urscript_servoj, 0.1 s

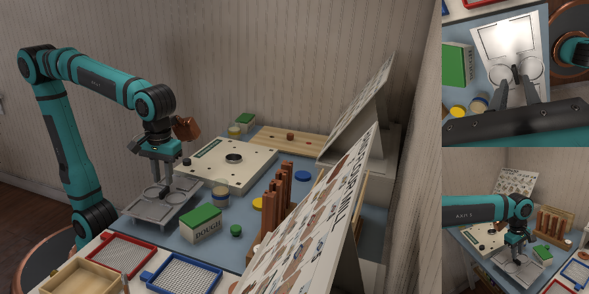R joints 32 -18 116 0 82 -103, 411 -216 104, 0 0 -100, -95 31 0, 29. Base. Camera 674 -1053 616, -11 89 -44, 99 11 -2
servoj([0.5518, -0.3104, 2.0208, -0.0005, 1.4326, -1.8047])
rq_move(188)
set_base([0.000, 0.000, 0.0000])

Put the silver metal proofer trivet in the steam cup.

servoj([0.5533, -0.3066, 2.0691, -0.0005, 1.3808, -1.8057])
set_base([0.000, 0.000, 0.0001])
